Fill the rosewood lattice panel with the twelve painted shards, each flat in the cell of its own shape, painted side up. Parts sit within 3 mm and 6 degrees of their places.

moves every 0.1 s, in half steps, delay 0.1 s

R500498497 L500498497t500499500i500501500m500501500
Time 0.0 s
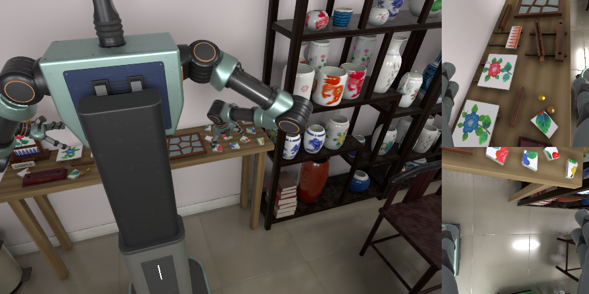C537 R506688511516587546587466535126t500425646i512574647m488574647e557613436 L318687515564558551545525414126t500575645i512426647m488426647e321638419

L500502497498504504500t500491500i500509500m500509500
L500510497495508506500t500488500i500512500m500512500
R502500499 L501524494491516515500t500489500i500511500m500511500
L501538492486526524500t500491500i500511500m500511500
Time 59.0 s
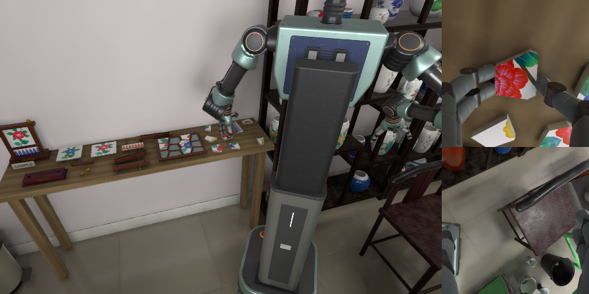C537 R695688513538587530592466482126t500425646i512574647m488574647e697613423 L507735588500600500548500412043t500531645i512471646m488471646e495647515

L499472498
L486452495
L470440488500504500500
L439450474500510500500
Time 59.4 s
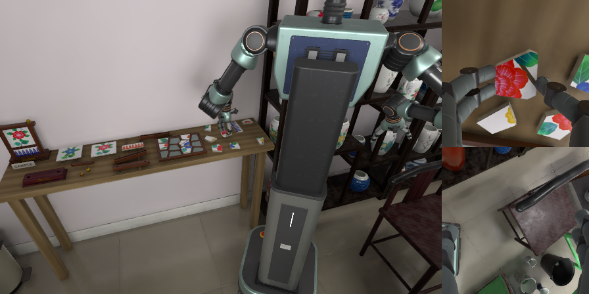C537 R695688513538587530592466482126t500425646i512574647m488574647e697613423 L504726587500600500547500412043t500531645i512471646m488471646e487643513

L407466461500514500500
L390482456500518500500
L387492456500518500500
L387498456500518500500
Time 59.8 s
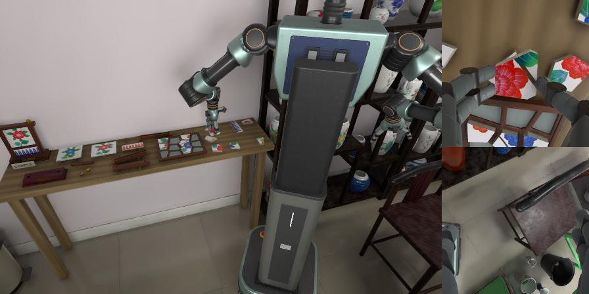C537 R695688513538587530592466482126t500425646i512574647m488574647e697613423 L482722578500600500536500407043t500531645i512471646m488471646e468624510

L387500456500518500500
L390500456500518500500
L387500456500518500500
L390504456500518500500
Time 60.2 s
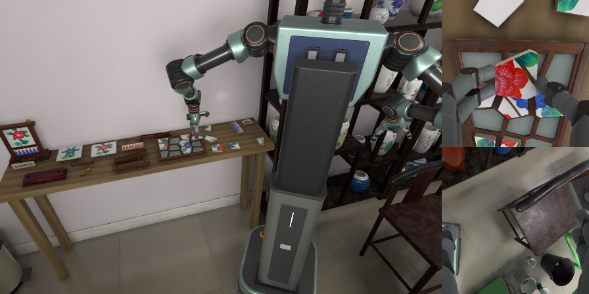C537 R695688513538587530592466482126t500425646i512574647m488574647e697613423 L458722568500600500523500403043t500531645i512471646m488471646e458607512

L393508456500518500500
L407512461500516500500
L424512467500514500500
L450512478498510501500
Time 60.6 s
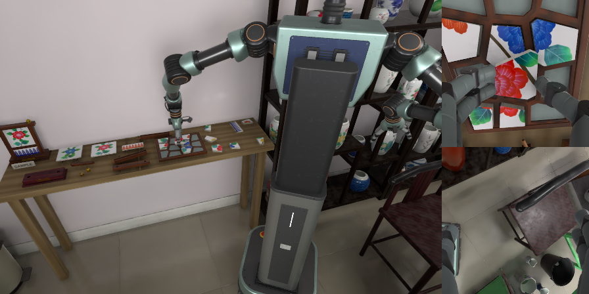C537 R695688513538587530592466482126t500425646i512574647m488574647e697613423 L438725560500600500511500401042t500531645i512471646m488471646e458607511

L469510486498506501500
L486504495
hold
hold
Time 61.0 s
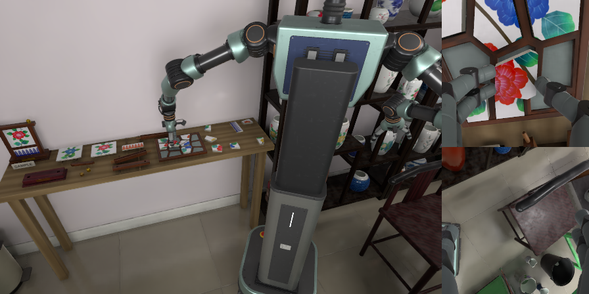C537 R695688513538587530592466482126t500425646i512574647m488574647e697613423 L433726559500600500509500400042t500531645i512471646m488471646e459610511

hold
L500508497501500502500
L503518498
L503518498
L503512500t500492498i500506499m500506499
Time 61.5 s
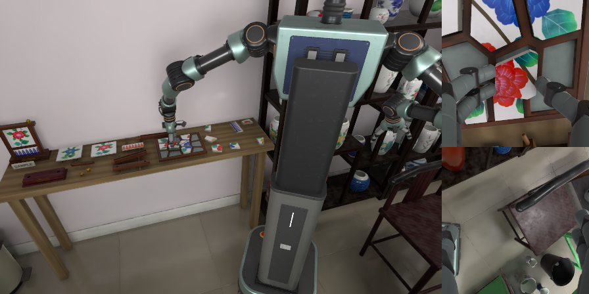C537 R695688513538587530592466482126t500425646i512574647m488574647e697613423 L434729558500600500509500400042t500531645i512471646m488471646e461614510

L503506500t500497500i500502500m500502500
Lt500501500i500499500m500499500
Lt500502500i500498500m500498500
Lt500503500i500497500m500497500
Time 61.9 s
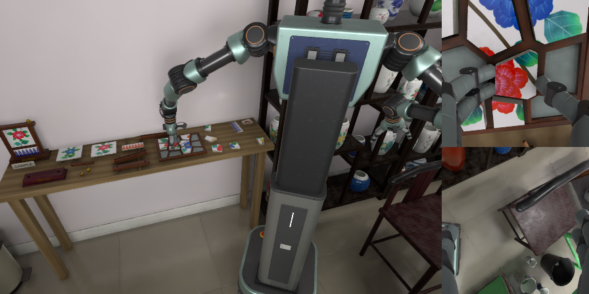C537 R695688513538587530592466482126t500425646i512574647m488574647e697613423 L434730559500600500509500400045t500532646i512470647m488470647e462615510

hold
Lt500501500i500498500
hold
Lm500499500
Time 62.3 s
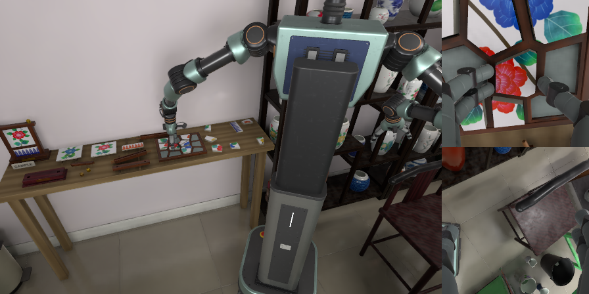C537 R695688513538587530592466482126t500425646i512574647m488574647e697613423 L434730559499600500509500400050t500534645i512467647m488467647e462615510

Li500499500
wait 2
L499486498t500508500i500492500m500492500
L503472500
L526464500500492500500
L550462499500482500500
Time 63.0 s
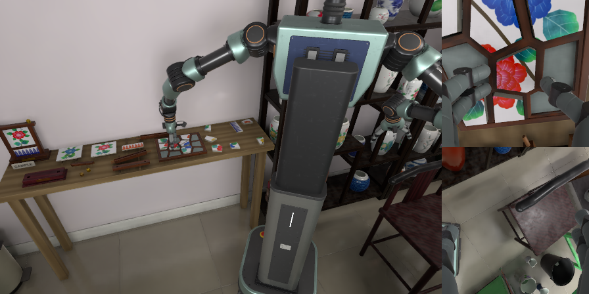C537 R695688513538587530592466482126t500425646i512574647m488574647e697613423 L434727559499600500510500400062t500540645i512461647m488461647e458608511

L569472497500464500500
L577486498500448497500
L581492500500438497500
L577496501500436500500
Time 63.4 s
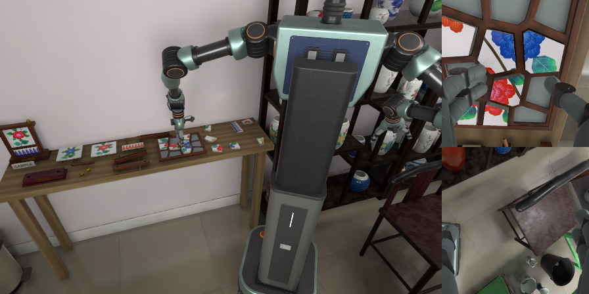C537 R695688513538587530592466482126t500425646i512574647m488574647e697613423 L449722559500600500538500408065t500542645i512460647m488460647e455598514

L577498501500434500500
L580500499500432500500
L587502498500426500500
L588504500502422499500
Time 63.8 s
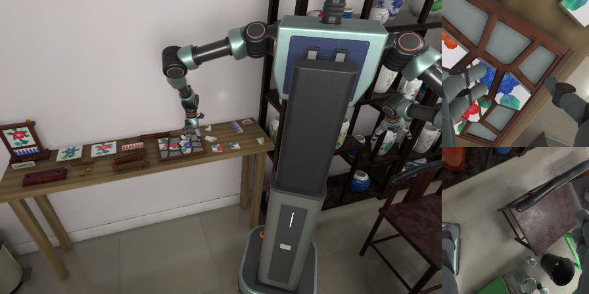C537 R695688513538587530592466482126t500425646i512574647m488574647e697613423 L466722559499600500578501437065t500542645i512460647m488460647e456602510

L597508501502418499500
L594510501500420500500
L584516501500428500500
L561516501500444500500
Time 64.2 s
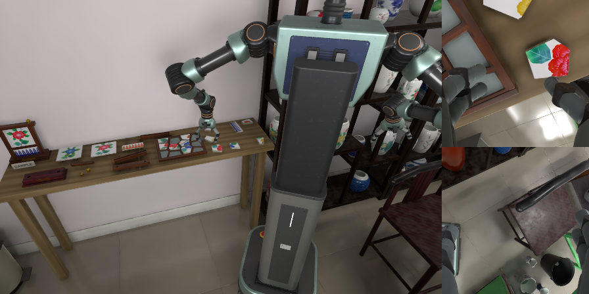C537 R695688513538587530592466482126t500425646i512574647m488574647e697613423 L486724559499600500600501491065t500542645i512460647m488460647e464619500

L543514500500462497500
L524510499500476497500
L509506498
hold
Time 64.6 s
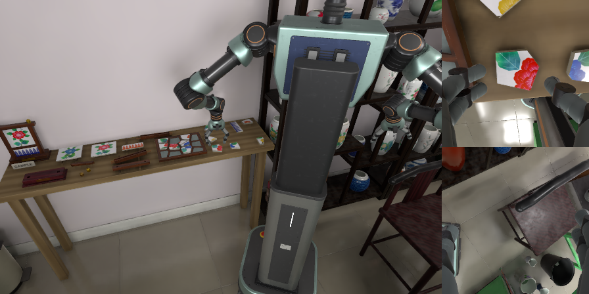C537 R695688513538587530592466482126t500425646i512574647m488574647e697613423 L494727559500600500599500517065t500542645i512460647m488460647e469626497

hold
hold
hold
L500514500500500503500
L500528500
